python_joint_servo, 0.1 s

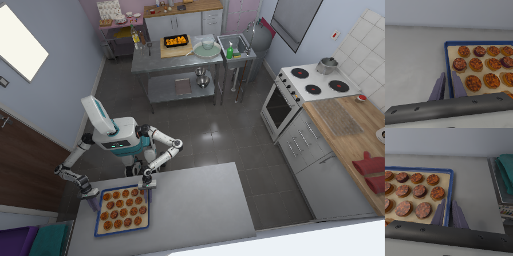R joints 69 46 -61 114 49 -82 63, 578 -176 843, 65 11 -76, 1 -99 -14, 21. L joints 85 58 -81 115 59 -66 66, 576 217 843, 64 -15 -75, 0 -98 19, 22. Torso joints 199. Base. Camera 832 592 2138, -55 3 -83, 14 99 -5
right.servo_j([1.200, 0.802, -1.067, 1.997, 0.864, -1.432, 1.100])
right.gripper.move(0.021)
left.servo_j([1.475, 1.015, -1.411, 2.009, 1.034, -1.153, 1.153])
left.gripper.move(0.022)
torso.move(0.199)
base.move(0.000, 0.000, 0.000)

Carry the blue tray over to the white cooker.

right.servo_j([1.177, 0.781, -1.083, 1.949, 0.830, -1.393, 1.086])
right.gripper.move(0.022)
left.servo_j([1.447, 0.985, -1.422, 1.962, 1.003, -1.122, 1.148])
left.gripper.move(0.021)
